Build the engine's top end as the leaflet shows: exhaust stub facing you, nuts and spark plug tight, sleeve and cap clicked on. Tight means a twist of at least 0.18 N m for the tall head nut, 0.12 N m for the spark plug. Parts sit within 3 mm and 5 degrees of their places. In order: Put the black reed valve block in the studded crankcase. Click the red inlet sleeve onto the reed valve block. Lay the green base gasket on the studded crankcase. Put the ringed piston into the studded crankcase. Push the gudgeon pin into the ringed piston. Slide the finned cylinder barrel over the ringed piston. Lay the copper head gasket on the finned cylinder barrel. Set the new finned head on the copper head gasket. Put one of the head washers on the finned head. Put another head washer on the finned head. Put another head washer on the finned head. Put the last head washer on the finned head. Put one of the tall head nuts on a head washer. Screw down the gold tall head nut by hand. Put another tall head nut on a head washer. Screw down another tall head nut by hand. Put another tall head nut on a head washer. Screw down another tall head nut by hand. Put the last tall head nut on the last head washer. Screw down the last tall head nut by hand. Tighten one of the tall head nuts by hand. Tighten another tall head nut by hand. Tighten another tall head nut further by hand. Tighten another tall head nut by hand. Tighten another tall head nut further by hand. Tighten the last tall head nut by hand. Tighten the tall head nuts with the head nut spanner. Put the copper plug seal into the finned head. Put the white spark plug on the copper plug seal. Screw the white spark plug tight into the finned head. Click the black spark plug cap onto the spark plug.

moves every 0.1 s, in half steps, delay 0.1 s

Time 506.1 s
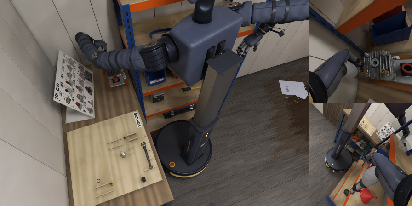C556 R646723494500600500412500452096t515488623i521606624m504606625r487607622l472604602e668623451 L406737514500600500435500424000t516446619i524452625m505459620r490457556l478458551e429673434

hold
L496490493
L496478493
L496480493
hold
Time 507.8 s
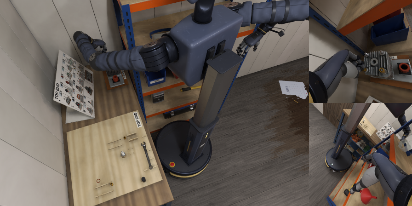C556 R646723494500600500412500452096t515488623i521606624m504606625r487607622l472604602e668623451 L405733512500600500435500424000t516445616i524448623m505455617r490459561l479460556e427673430

L498502498500424502500t498517504i499495500r500500502
L502500498502416500500t500505501
L504498499502420500500l500500502
R502500500 L504498501502422500500e501518459
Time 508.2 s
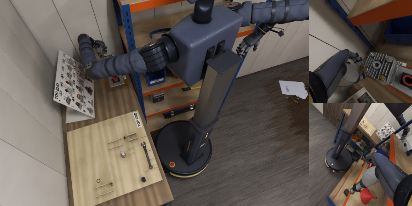C556 R645723494500600500412500452096t515488623i521606624m504606625r487607622l472604602e668623451 L404734511500600499476499403029t515475625i524431625m506431625r490460566l479460558e424675416

L503500503502422500500e519546475
L501500504500418500500e536564494
L498500502500412500500l501501500
L498500498500406500500
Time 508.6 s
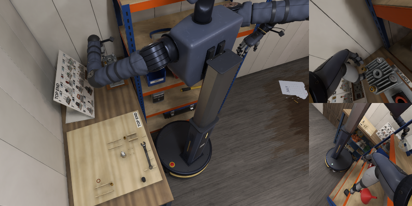C556 R646723494500600500412500452096t515488623i521606624m504606625r487607622l472604602e668623451 L405733512500600500527500404029t515476625i523431626m506431625r490460566l478460559e428683410

R500500500 L498500498498402502500
L500500502498400502500
L500500502498398500500
L502502502498400500500
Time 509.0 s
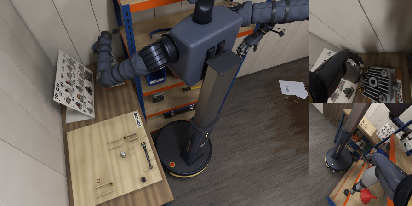C556 R646723493500600500412500452096t515488623i521606624m504606625r487607622l472604602e668623451 L404733512500600501588500452029t515476625i523431626m506431625r490460566l479461559e434691419

L502506502498432500500
L502514500498472500500
L499518496
L499518496
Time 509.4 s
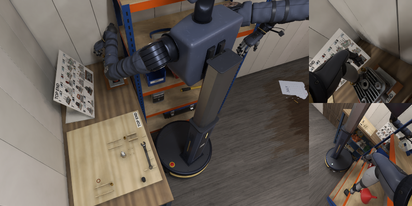C556 R646723494500600500412500452096t515488623i521606624m504606625r487607622l472604602e668623451 L405734512499600500600501499029t515475625i523431626m506431625r490460566l479461559e441693431

L500512498
hold
hold
hold
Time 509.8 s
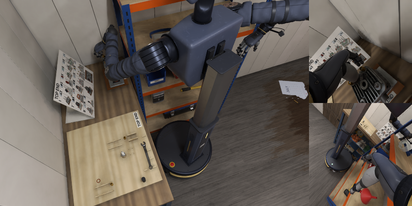C556 R646723494500600500412500452096t515488623i521606624m504606625r487607622l472604602e668623451 L404737512500600500600500500029t515475625i523431626m506431625r490460566l479461559e442694431

hold
hold
L500500498
L500500498
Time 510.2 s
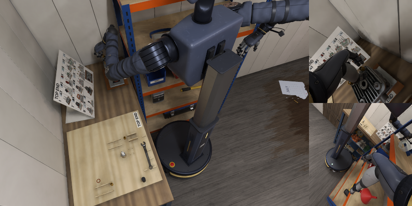C556 R646723494500600500412500452096t515488623i521606624m504606625r487607622l472604602e668623451 L405737512500600500600500500029t515475625i523431626m506431625r490460566l479461559e442694431

L500500498
hold
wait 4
L500498500t500494500i500506500m500505500
L500498502
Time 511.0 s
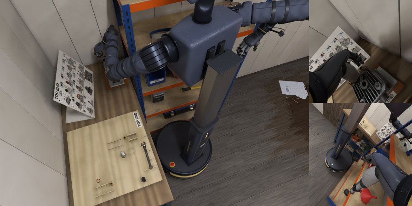C556 R646723494500600500412500452096t515488623i521606624m504606625r487607622l472604602e668623451 L404737511500600500600500500029t515475625i523431626m506431625r490460566l479461559e442694431

Lt500494500i500506500m500505500
L500500500500500498500t500495500i500506500m500505500
L500500500t500495500i500506500m500505500
L500500500500506500500t500495500i500506500m500505500
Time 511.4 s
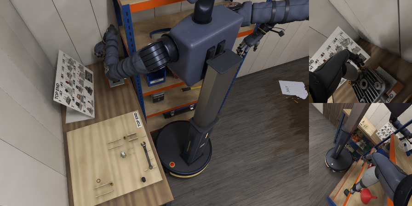C556 R646723494500600500412500452096t515488623i521606624m504606625r487607622l472604602e668623451 L405737512500600500600500500015t515468625i524439626m506438625r490460566l479461559e442694431

L500500500500534500500t500500499i500506500m500505500
L498500500500564500500i500507499m500505500
L498500498500578500500i500501499m500505500
L500500498500582500500t500492498i499504498m500501499e462480435
